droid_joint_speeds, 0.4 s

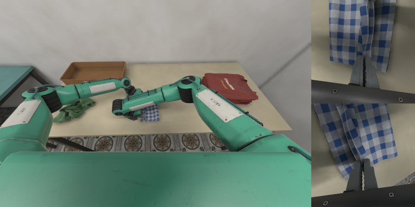R joints 73 -12 -111 78 69 -103 93, 467 88 842, 17 -53 -83, -1 -84 54, 5. L joints 68 36 -94 84 106 -57 -147, 580 99 839, -18 -52 -84, 1 85 -53, 2. Torso joints 705. Base. Head 0 55. Camera 128 3 1485, 57 0 -82, 0 -100 0

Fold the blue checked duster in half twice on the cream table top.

[-0.03, -0.02, -0.01, -0.04, -0.02, 0.02, -0.01, 0.95, -0.03, -0.01, 0.00, -0.03, 0.00, 0.01, -0.03, 0.97, 0.000, 0.000, 0.000, 0.000, 0.00, 0.00]
